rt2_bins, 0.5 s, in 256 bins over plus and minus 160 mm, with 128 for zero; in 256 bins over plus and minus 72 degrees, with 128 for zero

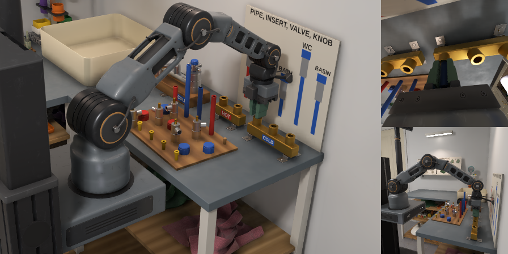R 634 51 849, 1 0 -100, 1 -100 0, 14. Base. Camera -546 -1057 1667, 56 67 -48, 79 -62 5

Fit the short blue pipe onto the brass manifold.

0 128 128 127 128 128 128 187 128 128 128
